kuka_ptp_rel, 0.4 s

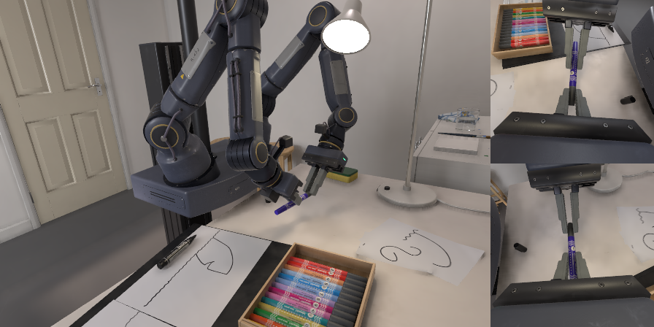R joints -37 51 -54 129 88 61 18, 363 -76 822, 11 67 -73, 99 -17 0, 13. L joints -7 44 1 116 44 32 49, 375 -4 821, -11 -66 -74, -99 17 0, 12. Torso joints 467. Camera 710 -701 1179, -59 74 -34, 80 60 -7

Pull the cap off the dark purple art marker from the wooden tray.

R: GRIP(0.0)
L: PTP_REL {A1 2.74, A2 -1.37, A3 -1.92, A4 -0.44, A5 -2.21, A6 3.17, A7 -1.42}
L: GRIP(0.2)
